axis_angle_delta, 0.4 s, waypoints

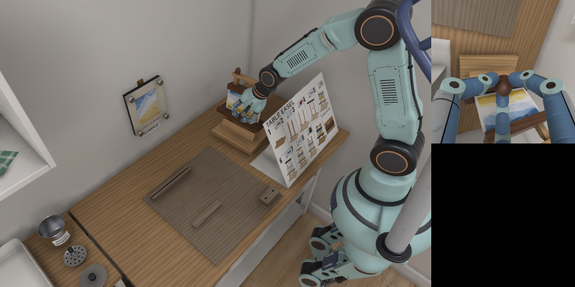R 494 -84 1029, 43 -6 -90, 74 -55 39, 16, tips 0 -15 146, 13 9 145, -16 8 146. Base. Camera 185 776 1862, 30 -61 -73, -91 -42 -2

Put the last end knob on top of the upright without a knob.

position: -1.5 -12.0 6.9; rotation: 0.49 0.76 -0.43 14.7; gripper: 0.1; thumb: 0.0 0.6 -0.2; index: -0.8 -0.4 -0.4; middle: 1.2 -0.5 -0.6
base: 0.0 0.0 0.0
